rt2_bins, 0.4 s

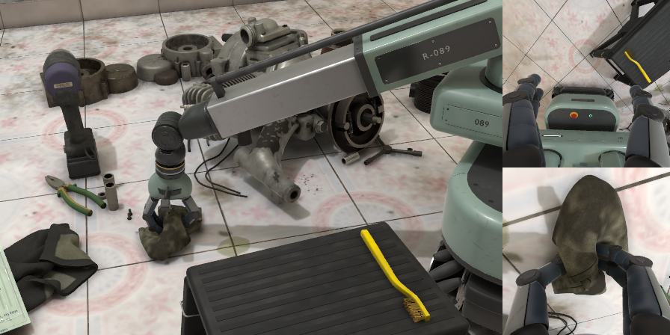R 321 -773 24, 2 -10 -99, 55 -83 9, 25, tips 0 -23 143, 12 20 145, -12 17 144. L 529 -7 525, 0 0 -100, 0 -100 0, 126, tips 0 75 145, 12 -74 147, -12 -74 147. Camera 1155 -11 895, -70 -46 -54, -53 85 -3

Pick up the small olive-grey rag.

0 128 131 144 128 128 128 255 128 136 125 128 119 125 128 119 126 128 128 128 128 128 128 0 128 128 128 128 128 128 128 128 128
